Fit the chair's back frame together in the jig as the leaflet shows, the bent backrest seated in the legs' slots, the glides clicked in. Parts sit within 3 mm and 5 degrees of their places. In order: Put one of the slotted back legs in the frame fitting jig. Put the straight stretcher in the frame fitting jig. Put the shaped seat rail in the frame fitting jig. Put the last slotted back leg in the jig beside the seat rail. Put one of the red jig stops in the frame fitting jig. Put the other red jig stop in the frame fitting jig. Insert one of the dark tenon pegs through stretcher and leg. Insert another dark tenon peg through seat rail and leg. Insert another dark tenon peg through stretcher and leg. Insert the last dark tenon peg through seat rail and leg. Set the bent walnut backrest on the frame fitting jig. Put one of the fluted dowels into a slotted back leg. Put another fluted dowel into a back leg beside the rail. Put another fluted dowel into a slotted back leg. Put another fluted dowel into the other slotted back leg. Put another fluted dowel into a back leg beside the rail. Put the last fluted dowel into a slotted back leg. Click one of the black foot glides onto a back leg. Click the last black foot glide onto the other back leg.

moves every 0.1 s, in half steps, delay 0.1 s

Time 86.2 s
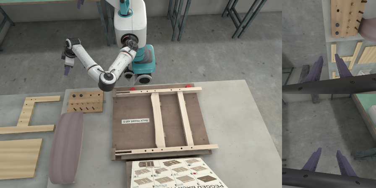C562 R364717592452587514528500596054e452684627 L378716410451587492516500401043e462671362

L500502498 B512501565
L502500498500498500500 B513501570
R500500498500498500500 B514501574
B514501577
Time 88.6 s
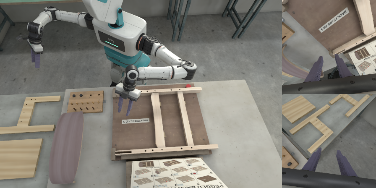C562 R320717428461587469437500577054e340684520 L478717337479587455591500458043e566671380

L479494505502504498500
L454488512502508498481
L429490521503510496500
L412494525504514497500
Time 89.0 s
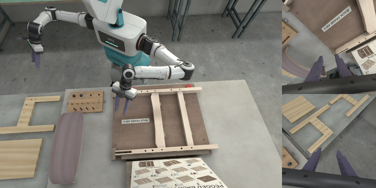C562 R320717428461587469437500577054e340684520 L472715339478587457589500455043e562669378

L404500528506516497500
L402504527504516497500e415468475
L402508527504516497500
L402510527504516497500
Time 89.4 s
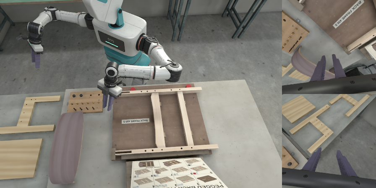C562 R320717428461587469437500577054e340684520 L451715345477590463583498445024e544662371

L403514530506516497500
L404516528504516497500
L404518528504516497500
L404522528504516497500
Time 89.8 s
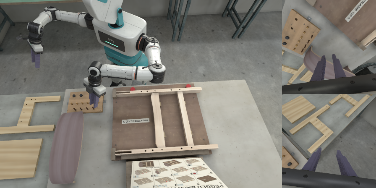C562 R320717428461587469437500577054e340684520 L426719352476592470575498434024e518660368

L406528526504516497500
L408532526504516497500e412512511
L410536524504516499500e413516515
L410542524504516499500
